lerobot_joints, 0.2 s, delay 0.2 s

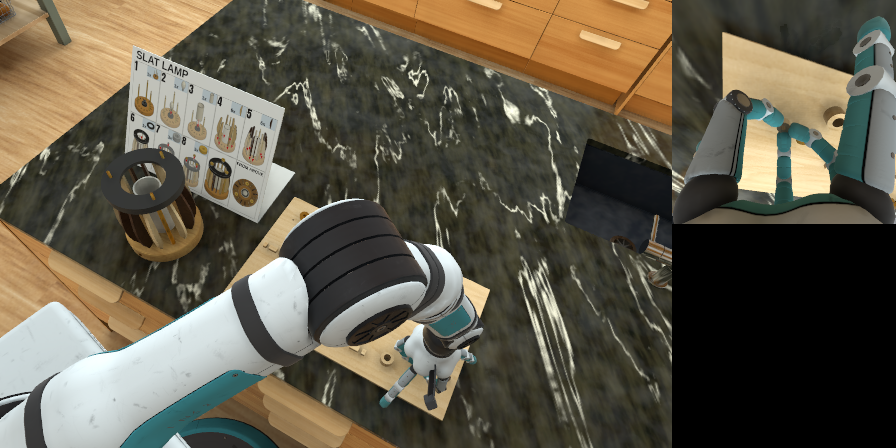R joints 23 58 94 0 28 -90, 563 -217 32, 1 0 -100, 40 91 0, 12, tips 0 -14 132, 104 -34 137, 8 11 133, -8 11 133, -104 -34 137. Torso joints 913. Base. Camera 205 -214 954, 45 32 -83, 66 -75 7
{"j1.pos": 23.4, "j2.pos": 58.1, "j3.pos": 93.9, "j4.pos": 0.1, "j5.pos": 27.5, "j6.pos": -89.6, "grip.pos": 8, "thumb_x.pos": 0.0, "thumb_y.pos": -14.5, "thumb_z.pos": 132.5, "index_x.pos": 104.1, "index_y.pos": -33.8, "index_z.pos": 136.6, "middle_x.pos": 7.9, "middle_y.pos": 11.1, "middle_z.pos": 132.5, "ring_x.pos": -8.2, "ring_y.pos": 11.4, "ring_z.pos": 132.7, "little_x.pos": -104.1, "little_y.pos": -33.9, "little_z.pos": 136.6, "t1.pos": 913.4, "forward.pos": 0.0, "left.pos": 0.0, "turn_left.pos": 0.0}

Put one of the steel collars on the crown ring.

{"j1.pos": 23.4, "j2.pos": 57.1, "j3.pos": 94.3, "j4.pos": 0.1, "j5.pos": 28.2, "j6.pos": -89.7, "grip.pos": 0, "thumb_x.pos": 0.0, "thumb_y.pos": -11.8, "thumb_z.pos": 130.9, "index_x.pos": 99.2, "index_y.pos": -32.1, "index_z.pos": 139.7, "middle_x.pos": 6.6, "middle_y.pos": 9.5, "middle_z.pos": 132.0, "ring_x.pos": -7.1, "ring_y.pos": 9.5, "ring_z.pos": 131.5, "little_x.pos": -100.6, "little_y.pos": -32.8, "little_z.pos": 138.9, "t1.pos": 913.4, "forward.pos": 0.0, "left.pos": -0.1, "turn_left.pos": 0.0}
